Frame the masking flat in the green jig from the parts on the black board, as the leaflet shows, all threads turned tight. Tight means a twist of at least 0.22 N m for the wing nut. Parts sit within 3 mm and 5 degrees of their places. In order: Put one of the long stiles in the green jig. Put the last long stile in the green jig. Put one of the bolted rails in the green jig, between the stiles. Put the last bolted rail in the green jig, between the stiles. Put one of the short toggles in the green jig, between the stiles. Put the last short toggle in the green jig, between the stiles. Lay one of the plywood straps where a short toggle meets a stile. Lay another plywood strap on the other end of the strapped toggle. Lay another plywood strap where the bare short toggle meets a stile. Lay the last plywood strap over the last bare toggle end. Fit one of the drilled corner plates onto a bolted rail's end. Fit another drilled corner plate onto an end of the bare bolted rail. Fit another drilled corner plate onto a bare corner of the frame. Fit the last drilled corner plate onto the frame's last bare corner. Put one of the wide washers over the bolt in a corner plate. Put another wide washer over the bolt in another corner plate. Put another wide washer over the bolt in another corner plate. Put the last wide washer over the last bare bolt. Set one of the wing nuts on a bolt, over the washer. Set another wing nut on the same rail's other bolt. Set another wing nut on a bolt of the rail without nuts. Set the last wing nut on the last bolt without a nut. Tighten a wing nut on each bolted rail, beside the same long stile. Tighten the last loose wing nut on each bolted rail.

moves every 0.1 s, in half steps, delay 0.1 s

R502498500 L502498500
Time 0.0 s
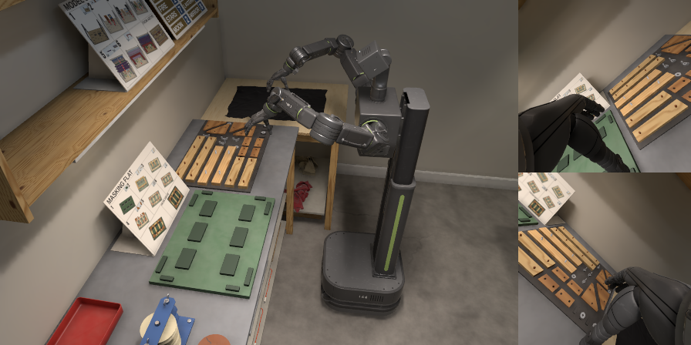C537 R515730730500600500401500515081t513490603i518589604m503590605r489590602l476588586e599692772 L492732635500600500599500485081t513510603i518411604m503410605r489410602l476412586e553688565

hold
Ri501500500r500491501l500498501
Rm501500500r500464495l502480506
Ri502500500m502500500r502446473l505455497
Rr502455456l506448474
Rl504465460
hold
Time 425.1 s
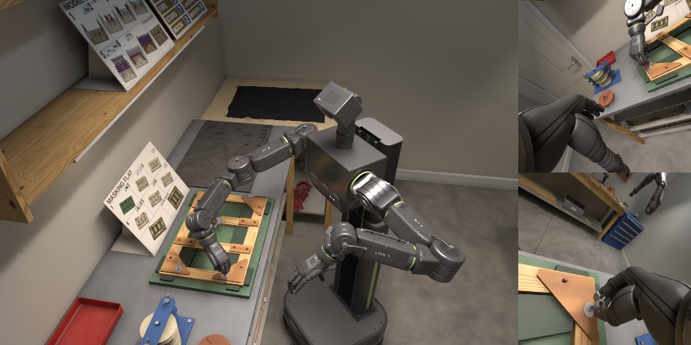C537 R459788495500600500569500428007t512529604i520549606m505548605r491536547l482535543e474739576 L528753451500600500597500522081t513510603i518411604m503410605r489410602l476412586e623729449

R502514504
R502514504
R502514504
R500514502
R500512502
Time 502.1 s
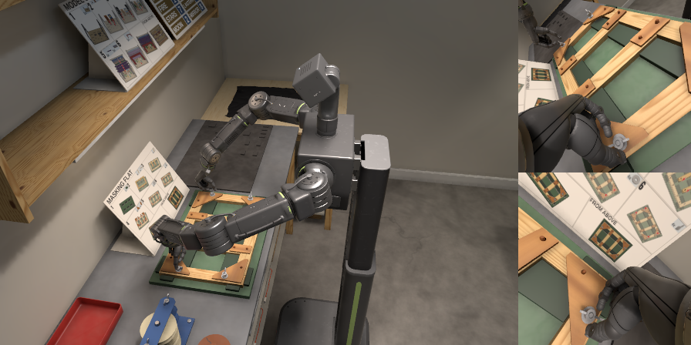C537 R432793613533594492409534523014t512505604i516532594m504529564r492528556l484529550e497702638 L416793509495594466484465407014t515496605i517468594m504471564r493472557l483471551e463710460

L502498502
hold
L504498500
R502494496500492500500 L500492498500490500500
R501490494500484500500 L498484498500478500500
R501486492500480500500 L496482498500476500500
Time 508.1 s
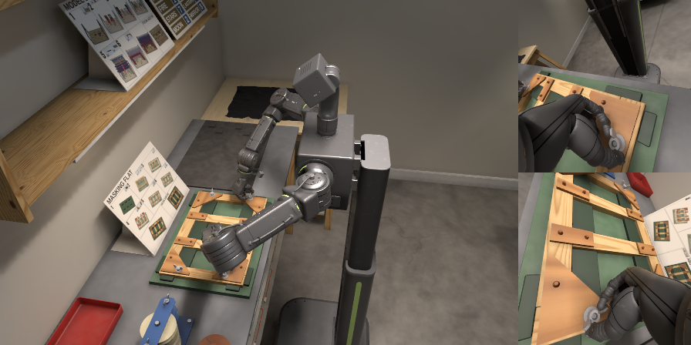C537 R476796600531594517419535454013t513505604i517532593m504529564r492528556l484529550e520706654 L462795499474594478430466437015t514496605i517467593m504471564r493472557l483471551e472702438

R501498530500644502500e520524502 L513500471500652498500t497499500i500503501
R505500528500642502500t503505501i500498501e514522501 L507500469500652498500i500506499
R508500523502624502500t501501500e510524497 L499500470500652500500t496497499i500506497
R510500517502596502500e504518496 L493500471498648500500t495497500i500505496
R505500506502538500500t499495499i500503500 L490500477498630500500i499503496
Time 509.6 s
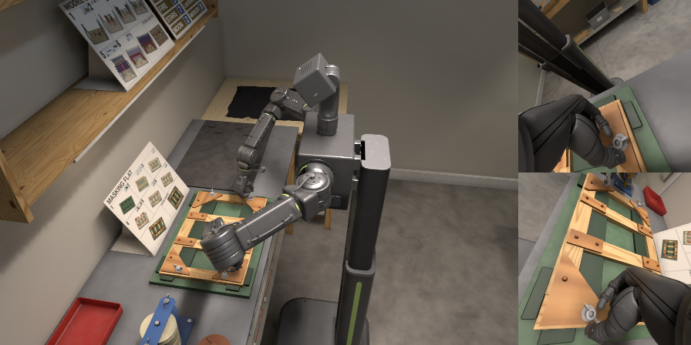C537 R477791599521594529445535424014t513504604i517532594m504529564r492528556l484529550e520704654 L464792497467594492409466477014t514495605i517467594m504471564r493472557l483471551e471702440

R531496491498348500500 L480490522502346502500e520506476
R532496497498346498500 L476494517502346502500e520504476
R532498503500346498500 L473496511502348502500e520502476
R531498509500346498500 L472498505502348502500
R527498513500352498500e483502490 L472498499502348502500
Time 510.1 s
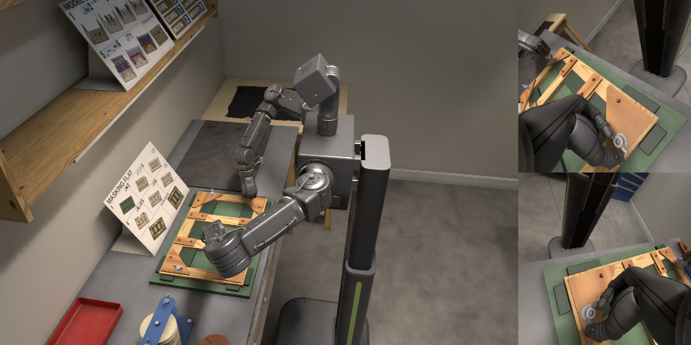C537 R481791598484594531540535415014t513504604i517532594m504529564r492528556l484529550e513700652 L460791500492594466477465409013t513495605i517468594m504471564r493472557l483471551e475703435

R521498514500378498500e489510491 L471498493502348502500
R515500513500410498500 L473498487502352502500
R511500507500448498500 L479498486502378504500
L485500487500410504500
L493500493500448504500
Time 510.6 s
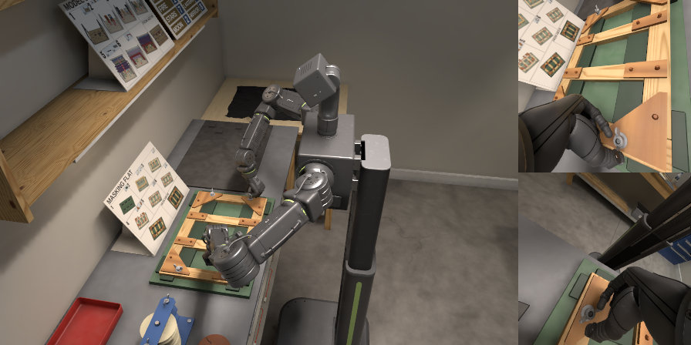C537 R484791600468594513586534462014t513504604i517532594m504529564r492528556l484529550e511700650 L456791498524594475563465431013t513495605i517468594m504471564r493472557l483471551e480706430

hold
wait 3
L502498500500500500500
hold
hold
R502516500500504500500 L502518500500504500500
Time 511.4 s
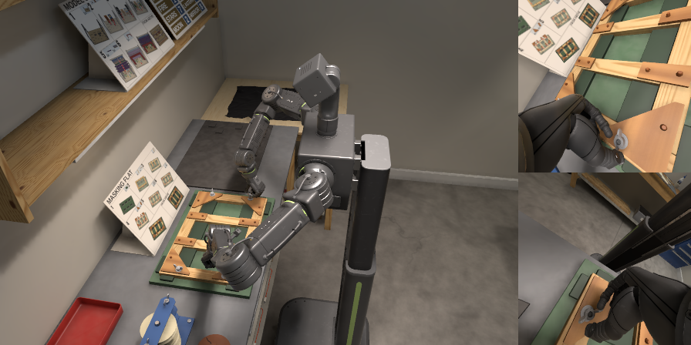C537 R484791600468594513586534463014t513504604i517532594m504529564r492528556l484529550e511700650 L455791498527594479574466442013t513495605i517468594m504471564r493472557l483471551e481708429

R502532498502512500500 L502532502500512500500
R497532494502534500500 L505532506500534500500
R493520491500560500500 L509520511500560500500
R489506487500594500500 L518508514500594500500e476480519
R482502486500620502500 L525502514500620500500
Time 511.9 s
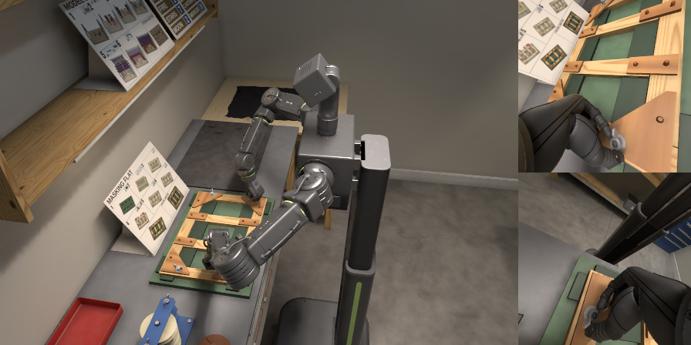C537 R484795599472594520577534446014t513504604i517532594m504529564r492528556l484529550e510703649 L456795499522594473560466427013t513496605i517468594m504471564r493472557l483471551e480709431

R477500486500636502500t500500501e519504512 L529498509500636500500
R473500491498644502500t501501501i500499501 L531500505500644500500
R472500497498646500500t502501501 L532500499500646500500
R472500503498646500500i500499501 L532500495500646498500i500501499
R473500509498646500500t503502501 L529500489500646498500
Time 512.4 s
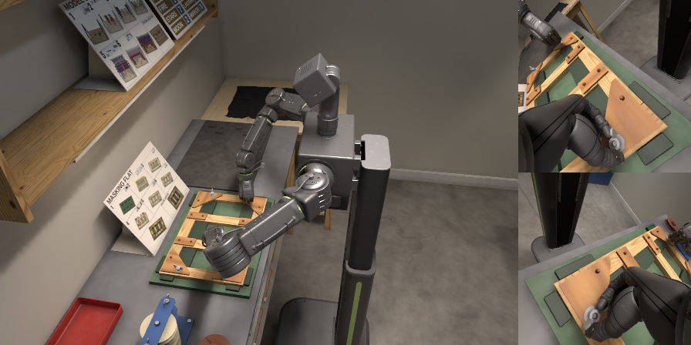C537 R479796597501594535499535406014t512504605i517532594m504529564r492528556l484529550e515705652 L460796500490594467475465410014t513496604i517468594m504471564r493472557l483471551e474704436

R475500513498646502500t503502500 L526498483502646498500i500502498e479490528
R478500520500646502500t503501500i500501500 L522498478502646498500e481490526
R482498524500646502500t502499500i500501499 L518498474500646498500t499499500e486496520
R489498527500646502500t500497499i500502499 L511500471500646500500t498500500e491506515
R493498529500648502500t499496499i500502499 L505500471500646500500t497500500e491500513
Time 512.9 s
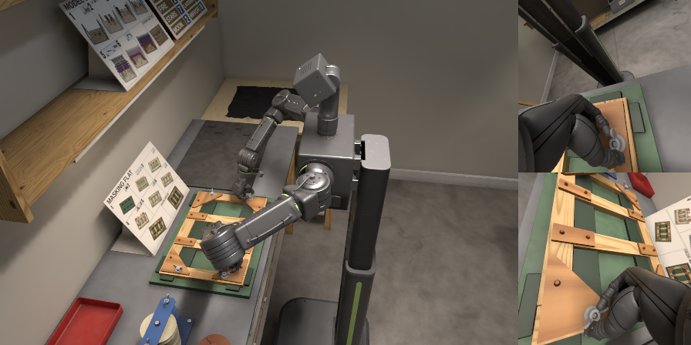C537 R476796600531593517420535452014t514504605i517532594m504529564r492528556l484529550e522709654 L464796497467594491409466475014t513496604i517468594m504471564r493472557l483471551e470702440

R501500528500648502500 L499500470500646500500t496500500i499503499
R505500528502644502500t499503500i500498500 L493498473498644500500t496498500
R509500525502626502500t501507500i499496499e508520497 L490498477498626500500
R510500519502598502500t502510500i499494498e504514498 L490498485498598500500
R505498508500538502500t503510500i499494498e498502498 L497498494498540500500
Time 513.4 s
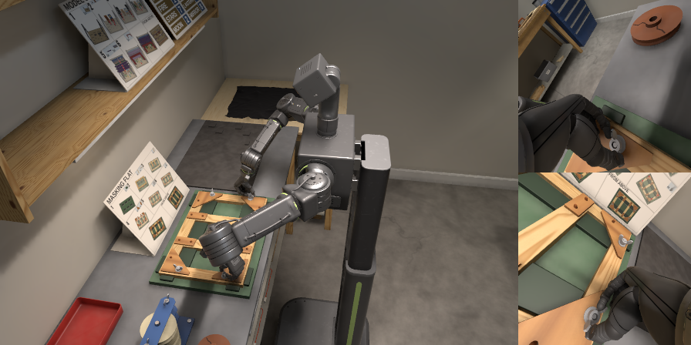C537 R476796605532594485416535541014t511504604i517532594m504529564r492528556l484529550e527714655 L463796492474594523428466561014t511497605i516469594m504471564r493472557l483471551e469701442

R500496496500478502500t504508501i499496499 L505496506500480500500
R496492482500420500500t505504501i500498499 L512492515500420502500t502498500i501497501
R495488474500382500500 L512488523500380502500t503498499i501496501e509510489
R497484470500360500500t499494500i501504501 L509484527500360500500t504499500i501497501e512508483
R501480470500350500500t496489498 L503482530500352500500t501501500i500499500e514508480
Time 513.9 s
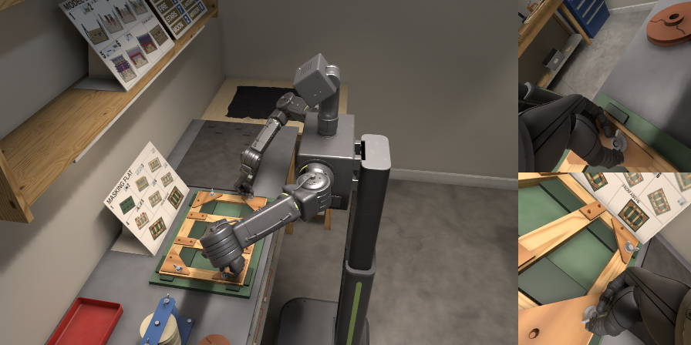C537 R476795603535594496407535512006t516510605i516528593m504529564r492528556l484529550e526713655 L464794494468594513413466536013t513494604i517467594m504471564r493472557l483471551e469701442

R507480469498348500500t496492499 L497482530500348500500i500501500e516508478
R513480471498348500500t499498499i500501500 L493482529500346500500t498501500e518506476
R519484474498348500500t500502501 L486484525502346500500e519502474
R524490479498348500500 L480488522502348500500t499500500e520506476
R529494485498348500500t500502500 L476494517502348502500e521506474
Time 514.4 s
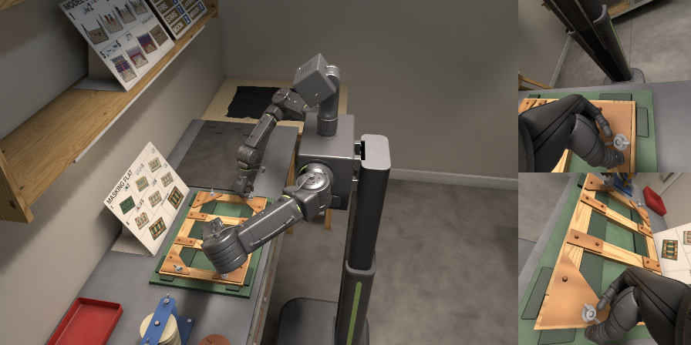C537 R477791599521594529445535424015t512503604i517532594m504529565r492528556l484529550e522706655 L463791499473594478427465441013t513496604i517468594m504471564r493472557l483471551e472703437

R531496491498348500500 L473498511502348502500e522508476
R532498497498346498500 L470498505502346502500
R532498503500346498500 L470498499502346502500
R531500509500346498500 L471498493502346502500
R527498513500352498500e470488485 L475498486502352504500
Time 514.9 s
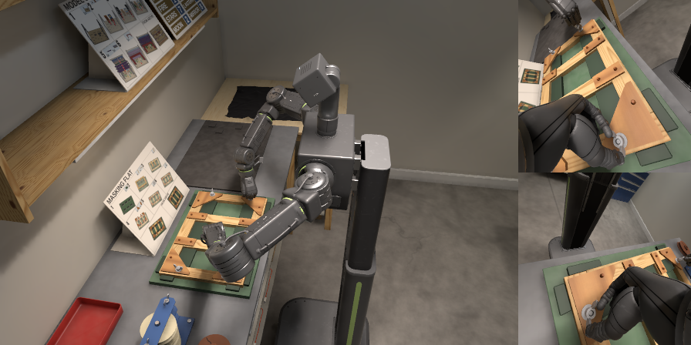C537 R482791598484594532540535416013t512505604i517531594m504529565r492528556l484529550e516703652 L458791500507594465517465408014t512496604i517468594m504471564r493472557l483471551e477704432

R521498514500378498500 L480498486502378504500
R517498512500412498500 L487500487500412504500
R511498507502448498500 L491500493500448502500
hold
L500498500
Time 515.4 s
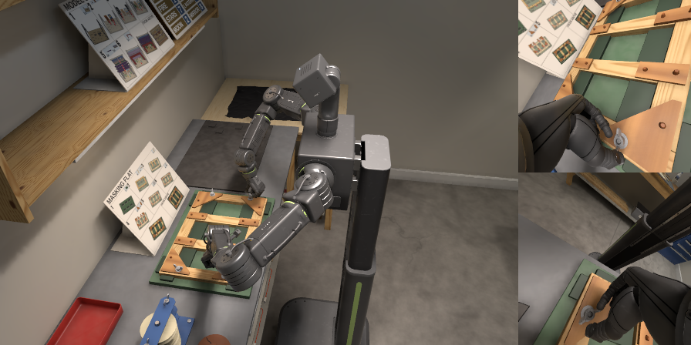C537 R484791600468594514586535462013t512505604i517531594m504529565r492528556l484529550e512701651 L455791498527594478573465441014t512496604i517468594m504471564r493472557l483471551e481708429

hold
hold
R502500500
R502510500500502500500 L502508500500502500500
R502528500498506500500 L502526500500506500500
R500534496498522500500 L504534504500522502500e489506513
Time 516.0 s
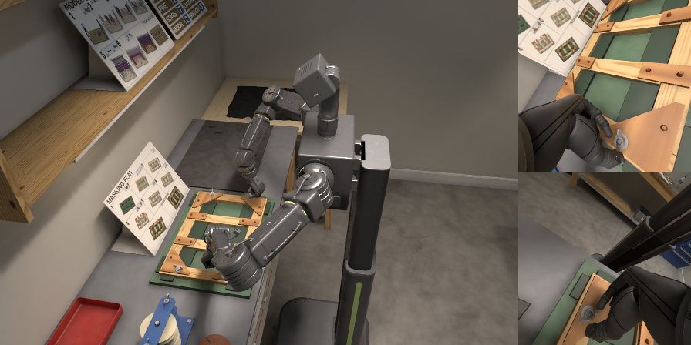C537 R484791600468594514586535463013t512505604i517531593m504529565r492528556l484529550e511701650 L455791498527594479574466442014t512496604i517468594m504471564r493472557l483471551e481709429

R497526492498546500500 L509526507500546502500
R491512487500578500500 L515512511500578502500
R484504485500610500500 L521502514500610500500
R479500486500630500500t501500501e519510510 L527500511500630500500
R475500488500640500500t503500501i500501502e521506512 L529500509500640500500
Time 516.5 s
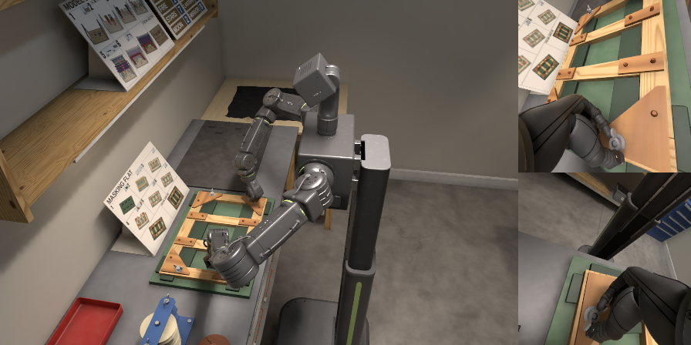C537 R483796598476594524567534434014t511504604i517531593m504529565r492528556l484529550e512705650 L456796499517594470547466419014t513496604i517468594m504471564r493472557l483471551e479708432

R471500493500644502500t504501501i500502502e523504514 L530500503502644500500i500501499
R472500499498646502500t505501501i500502503e527508513 L532500497502646500500
R472500505498646502500t504501500i500503503 L531500491500646498500
R475498511498646502500t503501499i501503502 L529500485500648498500i500502500
R480498516498646502500t501500498i500501499 L524498479500646498500e479490526
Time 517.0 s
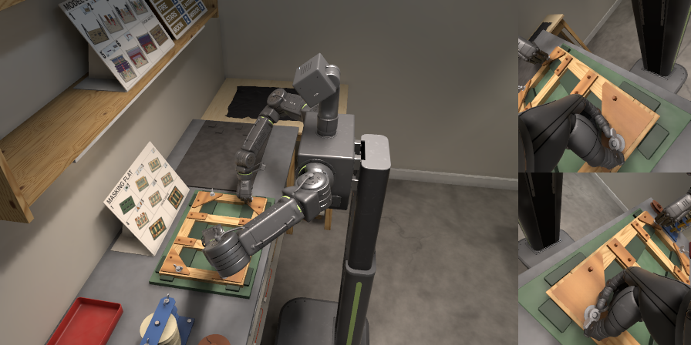C537 R478796598508594534480535408015t514504605i517533596m504529564r492528556l484529550e517707653 L461796500484594470457466417014t513496604i517468594m504471564r493472557l483471551e473704437

R482498520500646502500t499499499i500499498 L520498476500646500500e480488524
R486498523500648502500t498499499i499497496 L515500472500646500500t499499500e484494522
R491498527500648502500t501499500i500494494 L507500471500648500500t498498500i500499500e491502513
R497500528500648502500t503500501i500493494 L501500470500648498500t497498500e491500513
R503500530500646502500 L495500470500646498500t496498500i500498499e489492515
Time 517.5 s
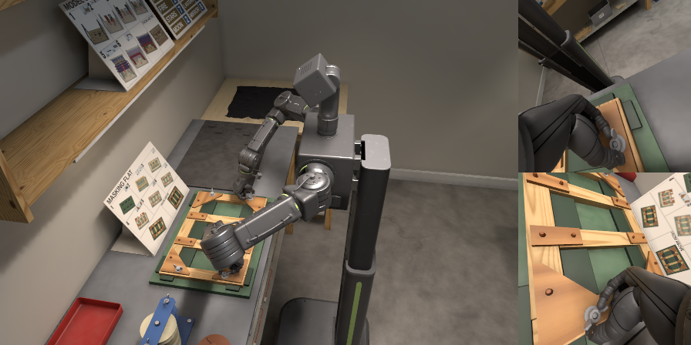C537 R475796601533594511411535470015t512504604i517534594m504529564r492528556l484529550e524711655 L464796496466594498406466494014t513496604i517469594m504471564r493472557l483471551e470702441

R507500527502636502500 L491500473498636500500
R510498523502616502500 L490500479498616500500
R507498513502570502500t499504500i500505505 L495498488498570502500t501500500i500501501
R502498502500510500500t499506500i500507506 L502498500498510500500t501499500i500503501
R497496488500448500500t499508500i501509507 L509494511500448502500i500504500
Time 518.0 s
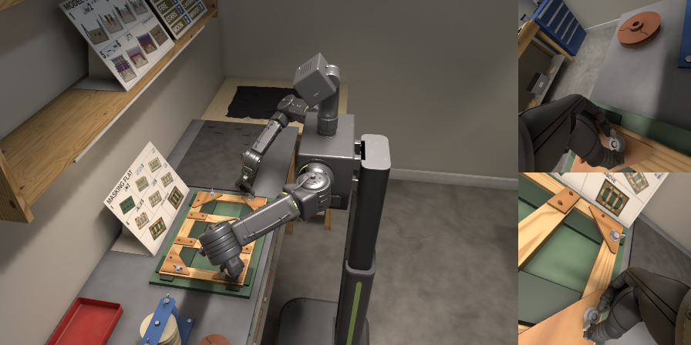C537 R476796605529594482420534549014t513502604i517529590m504529564r492528556l484529550e528715655 L463796492477594525436466569015t513496605i517467594m504471564r493472557l483471551e469700443

R494490479500398500500t502507500i501505504e488478503 L512490519500398500500t499499500i500501500e507510491
R495484472500368500500t504503500i500499500e484470504 L511486525500368500500t498499500e511510485
R499480470500354500500t504499499i499496497e480466504 L505482530500354500500t499500500i500498500e514508480
R505480469500348500500t501495500e478466500 L501482530500348500500e516508478
R511480471498346502500t498495500e476466498 L495480529500346500500e519506474
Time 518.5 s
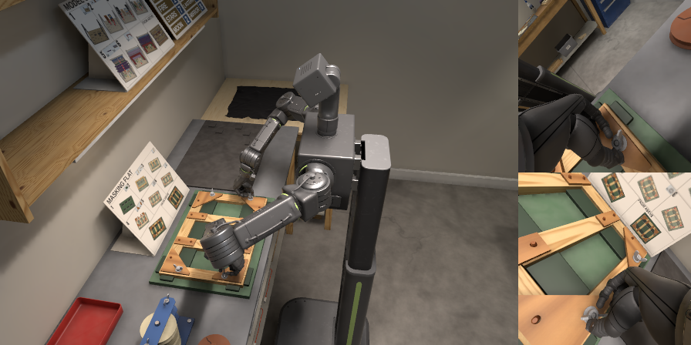C537 R475794602535594503407535493010t515509604i517534596m504529564r492528556l484529550e526712655 L464794495467594506408466518013t512495605i517469594m504471564r493472557l483471551e470702441

R517482472498346500500 L489484527502346500500e519504474
R522488476498346500500 L482488524502346502500
R526492481498346500500 L478492520502348502500
R529496487498346500500 L473496515502348502500
R531496493498348498500 L473498509502348500500
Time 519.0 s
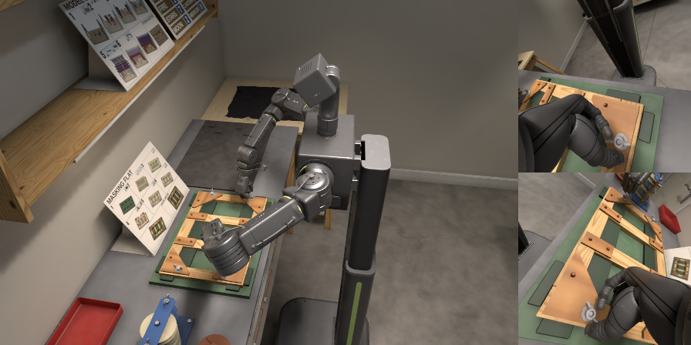C537 R478791598514594532462535414014t513504604i517533594m504529564r492528556l484529550e521706654 L462791499478594473441465427013t512495605i517468594m504471564r493472557l483471551e474703436

R532498499498346498500e466488483 L472498501502346502500e524512476
R533498505500346498500e466488483 L471498495502346502500e526514475
R529498513500346498500e468486483 L471498489502346502500e526518477
R526498516500364498500e475488486 L477498486502364502500e522518482
R518498514500392498500 L483498488502394504500
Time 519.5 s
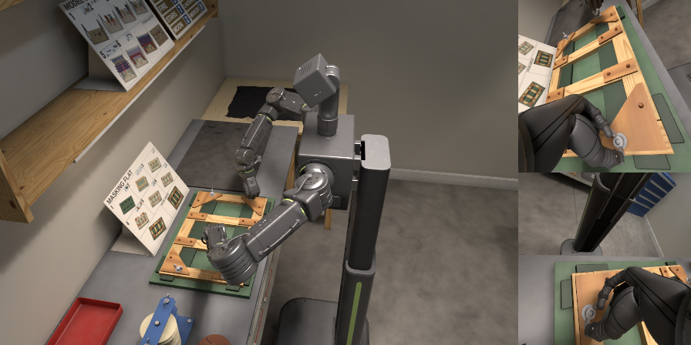C537 R482791598478594527557535426014t513504604i517533594m504529564r492528556l484529550e515704652 L457791499514594468536465414013t512495605i517468594m504471564r493472557l483471551e479706431

R513498509500430498500 L489498491500430504500
R507500505500462498500
R504500502 L500498498500484502500
hold
L502500500
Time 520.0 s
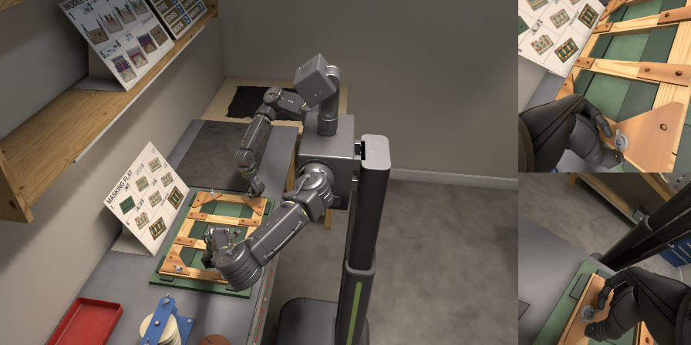C537 R484791600469594513586534463014t513504604i517533594m504529564r492528556l484529550e512702651 L455791498527594479574466442013t512495605i517468594m504471564r493472557l483471551e481708429

hold
R502502500 L502502500
R502516500500504500500 L502518500500504500500
R502532498500512500500 L502532502500512500500
R499530494500534500500 L507532505500536500500
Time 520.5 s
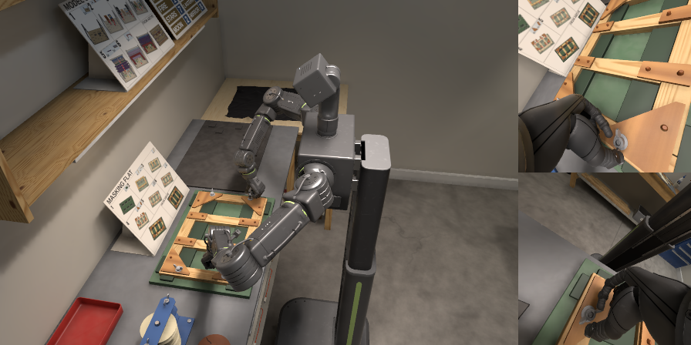C537 R484792600469594513586534462014t513504604i517533594m504529564r492528556l484529550e512703650 L455792498527594479574466441013t512495605i517468594m504471564r493472557l483471551e481709429

R495518488502562502500 L511520509500562500500
R486506485502594502500e511510505 L518506514500594500500
R482502486500620502500e517508508 L523502514500620500500
R477500488498636500500i500499500e521510510 L529500511500636500500
R475500490498644500500t501501500i499498499e525508514 L531500507500644500500t498500500
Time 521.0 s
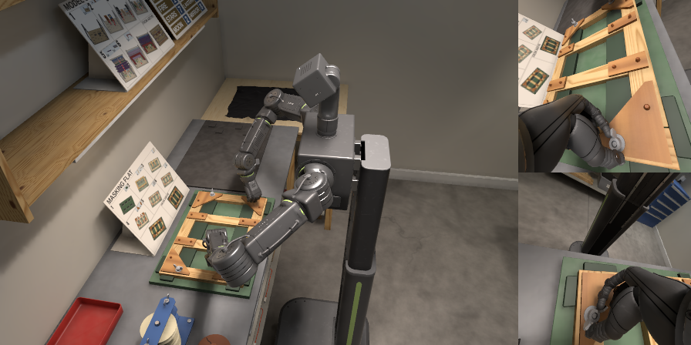C537 R482796598480594529553535423014t512504604i517533594m504529564r492528556l484529550e513706650 L457796500512594467531466411014t513496604i517468594m504471564r493472557l483471551e478708432

R472500497498646500500i499497499e527510513 L532500501500646500500t499500500
R472500503498646502500t503503501i499496498e529510513 L532500495502646500500
R473500509500646502500t503505501i499496498 L529498487502646500500t500499500
R475498515500646502500t504506501i499496497 L526498483500646500500t500498500i500500501
R480498518500646502500 L522500478500646500500t500499500
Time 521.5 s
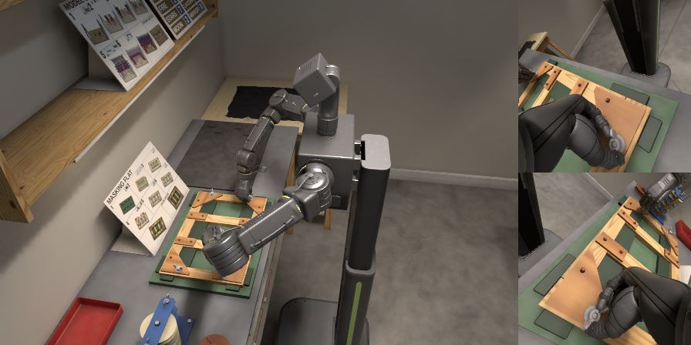C537 R478796598515594532462535415012t513506605i516531594m504529564r492528556l484529550e519708653 L462796499478594474441466427014t513496605i517468594m504471564r493472557l483471551e473704437

R484498524500646502500 L518500474500646498500i500501500e480488524
R488500525500646502500 L511500471500648498500t498500500e484494522
R493500529500648504500t498495499i501502500 L505500469498648498500t497499500i500501499e488498517
R499500530500648504500t497492498i501503500 L499500470498648500500t496497500i500501498
R505498530502644504500t497491498i500505500 L493500473498642500500t496496500
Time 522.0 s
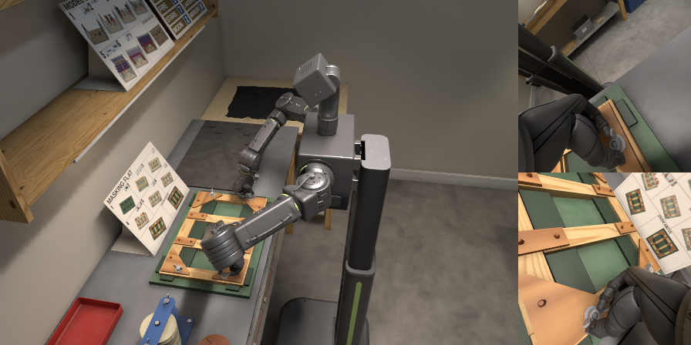C537 R475796602535594504407535489012t512506605i517531594m504529564r492528556l484529550e525713655 L464796495466594506407466514015t513497605i517468594m504471564r493472557l483471551e470703441

R509498525502626502500t500493498i500504501e508518497 L490498477500626500500t496495500i500501497
R510498519502598502500t502497499i500503502e502512496 L490498483498598500500
R505498510500540502500t504501500i500499501 L497498494498540500500
R500498498500478500500t504506501i499495499 L505496506498478500500
R494494484500420500500t505507501i499494498 L512492515500420502500t502501500i500500502
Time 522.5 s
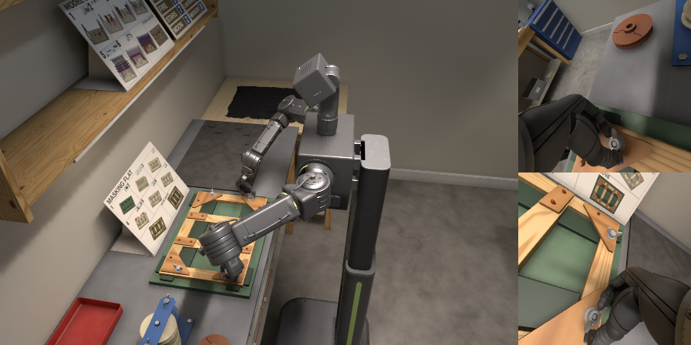C537 R476796605529594481421534550020t512499603i517534594m504529564r492528556l484529550e528716655 L463796492477594525436466569012t511494605i517469592m504471564r493472557l483471551e469701442

R493488475500380500500t505506501i499494499 L514488523500382502500t504503500e509508487
R497482470500360500500t505503500e482470504 L511484527500360502500t505506499
R501480468500350500500t500503500i500501500e478466502 L505482530500350500500t501502500
R507480469498348500500t492503500i501503501e476466500 L497482530502348500500t499500500
R513480471498348500500t489502500i501504501e472468497 L491482529502348500500t498498500
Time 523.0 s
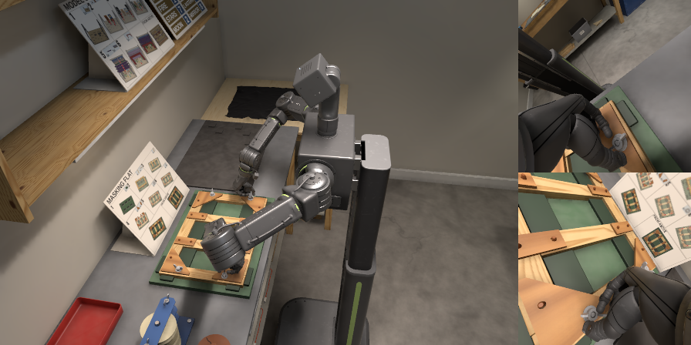C537 R475793601534594511410535473011t517506604i516529593m504529564r492528556l484529550e526712655 L464793496465594499406465498015t515498604i517468594m504471564r493472557l483471551e471703440

R519484474498348500500t491502499e469474493 L484486526502348500500
R524488478498346500500e467476491 L480490522502346500500t499499500
R528494483498346500500e465480487 L476494517502346500500
R531496491498346500500t499500500 L471496511502346502500
R534498497498346498500 L470498505502348502500
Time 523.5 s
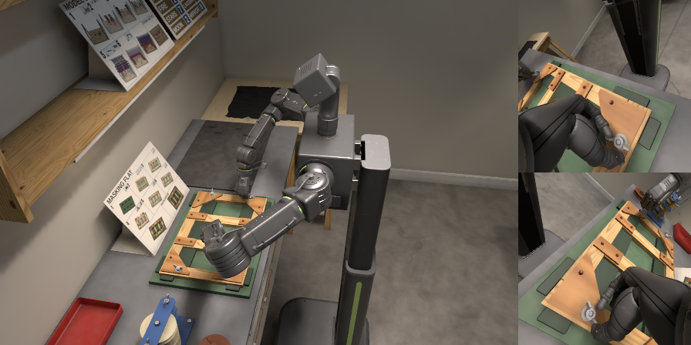C537 R479791598507594534481535408010t506508603i517532594m504529564r492528556l484529550e520706654 L461791500485594469458465416013t513496604i517468594m504471564r493472557l483471551e474704435

R532498503498348498500 L470498499502348502500
R531498509500348498500e468488485 L471498493502348502500
R527498513500352498500 L473498487502352502500
R521498514500378498500 L479498486500378504500
R515498513500410498500 L487498487500410504500
